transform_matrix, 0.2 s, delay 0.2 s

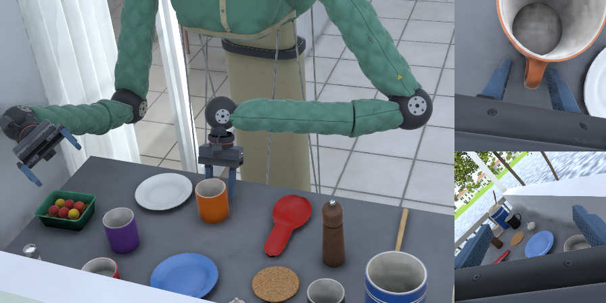R 836 -36 278, 40 91 -7, 83 -40 -39, 110. L 531 195 33, 38 7 -92, 18 -98 -1, 50. Camera 1706 1003 1154, -69 -45 -57, -48 87 -11
right matrix: 0.382 0.831 0.404 0.836 -0.096 -0.399 0.912 -0.036 0.919 -0.387 -0.073 0.278; gripper: 0.110
left matrix: 0.909 0.179 0.377 0.531 0.163 -0.984 0.075 0.195 0.384 -0.006 -0.923 0.033; gripper: 0.050

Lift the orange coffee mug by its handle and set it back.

right matrix: 0.381 0.832 0.404 0.836 -0.097 -0.399 0.912 -0.036 0.920 -0.386 -0.071 0.278
left matrix: 0.909 0.180 0.375 0.532 0.164 -0.984 0.073 0.196 0.382 -0.005 -0.924 0.034; gripper: 0.000
